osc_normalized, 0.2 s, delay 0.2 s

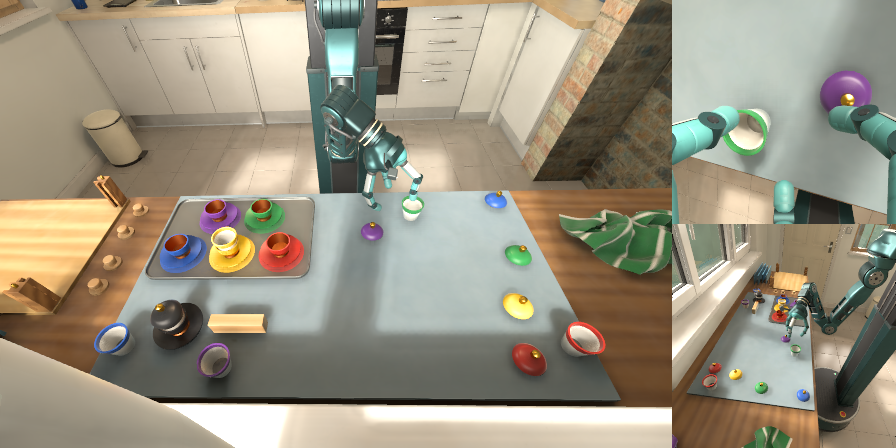R 410 116 120, 11 26 -96, -38 -88 -28, 80, tips 0 -48 152, 42 24 152, -42 24 152. Base. Camera 947 -1 628, -66 -3 -75, -1 100 -4

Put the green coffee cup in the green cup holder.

[-0.040, 0.149, -0.038, -0.013, 0.002, 0.092, -0.08, 0.000, 0.000, 0.000, 0.000, 0.000, 0.000, 0.000, 0.000, 0.000, 0.000, 0.000, 0.000]
